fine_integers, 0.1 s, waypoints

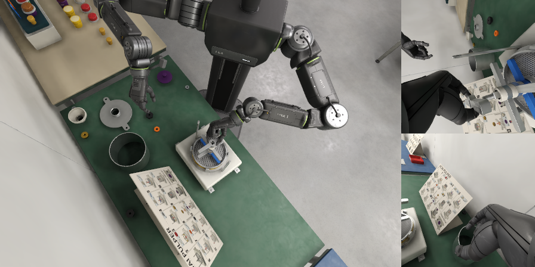R 456 -238 1102, 3 31 -95, 100 -8 0, 22, tips 13 15 104, 12 63 105, 5 37 62, -8 34 55, -18 32 50. L 484 20 1004, 80 -2 -61, 0 100 -3, 12, tips 12 -23 104, 12 -57 105, 5 -38 53, -8 -36 47, -18 -35 42. Base. Camera 794 -2 1844, -36 -4 -93, -29 96 7
45636,-23774,110168,-21415,-19715,-3389,2184,1262,1544,10439,1249,6302,10513,511,3673,6228,-837,3413,5505,-1788,3243,4964,48365,2004,100382,-205,22222,-328,1191,1240,-2291,10426,1245,-5700,10527,548,-3784,5258,-846,-3627,4707,-1823,-3480,4247,0,0,0

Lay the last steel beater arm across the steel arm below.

45604,-23736,110186,-21549,-19634,-3383,2173,1273,1616,10443,1237,6208,10514,559,3687,6255,-842,3404,5507,-1802,3279,4966,47736,2151,98039,-173,22152,-375,0,1330,-4297,9721,1576,-3639,9833,547,-3786,5252,-855,-3646,4699,-1764,-3405,4303,13,57,-5
